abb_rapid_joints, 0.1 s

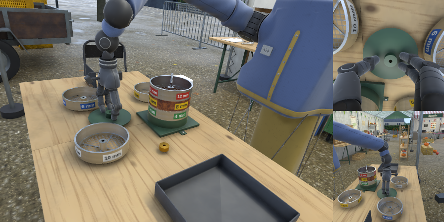R joints 114 20 -126 87 -63 24 -123, 868 -114 37, -1 0 -100, 14 -99 -1, 52, tips 0 -36 177, 15 39 178, -15 38 178. Torso joints 509. Camera 1049 622 445, -45 -76 -46, -88 46 9
MoveAbsJ [113.8,19.8,-126.4,86.7,-63.4,24.3,-122.7], vmax, fine, tool0;
g_MoveTo 51.5;
Set_thumb [0.0,-35.6,176.7];
Set_index [15.2,38.5,178.3];
Set_middle [-15.2,38.3,178.2];
Set_torso [509.0];

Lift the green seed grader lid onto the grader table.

MoveAbsJ [116.3,20.9,-125.3,88.6,-64.2,24.5,-122.5], vmax, fine, tool0;
g_MoveTo 43.3;
Set_thumb [0.0,-30.6,176.7];
Set_index [15.2,33.5,178.3];
Set_middle [-15.2,33.3,178.2];
